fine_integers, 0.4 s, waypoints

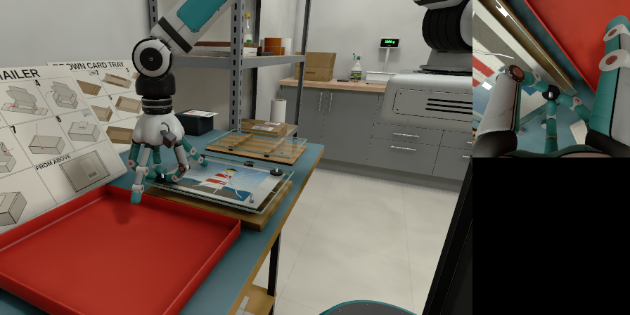R 556 385 42, 0 0 -100, 100 3 0, 24, tips 0 -21 132, 108 -35 133, 11 16 132, -11 16 132, -108 -35 133. Base. Camera 116 820 315, 48 -81 -34, -86 -51 3
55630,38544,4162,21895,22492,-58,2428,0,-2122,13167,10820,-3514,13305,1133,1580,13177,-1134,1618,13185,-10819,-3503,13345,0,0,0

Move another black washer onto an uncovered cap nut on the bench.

55608,38536,5384,21987,22420,-47,930,0,-1831,13017,10419,-3380,13624,1070,1480,13213,-1033,1461,13138,-10744,-3467,13340,-26,13,1
